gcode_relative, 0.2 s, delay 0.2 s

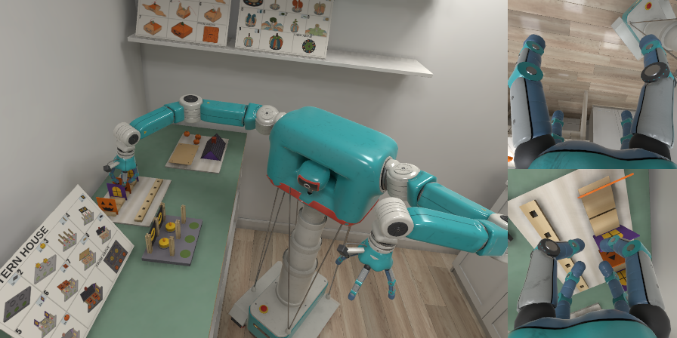R 527 -580 139, 12 -15 -98, -49 -87 7, 30, tips 0 -22 123, 22 0 123, 0 22 123, -22 0 123. L 385 327 265, 0 0 -100, 0 -100 0, 126, tips 0 73 123, 73 0 123, 0 -73 123, -73 0 123. Base. Camera 996 384 934, -66 -48 -58, -64 76 10

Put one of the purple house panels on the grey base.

T1 G91 G1 X1.6 Y-20.5 Z-5.0 A-2.0 B0.7 C7.0 S30.4
